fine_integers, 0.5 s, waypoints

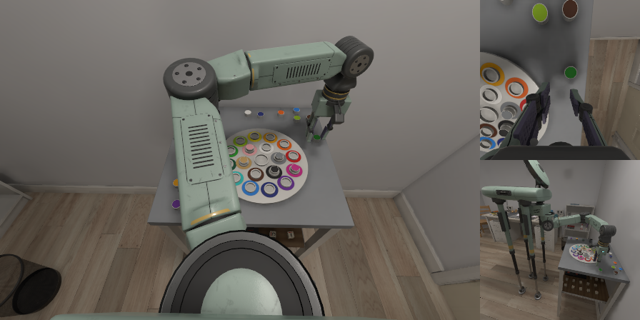R 688 -242 863, -1 0 -100, -2 -100 0, 36. Base. Head 1 53. Camera 230 1 1325, 60 1 -80, 2 -100 0
68784,-24164,86262,-31385,357,113,3581,0,0,0,165,9252

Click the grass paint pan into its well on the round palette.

71882,-26398,85191,-31392,115,-29,3581,-1,12,1,143,9243
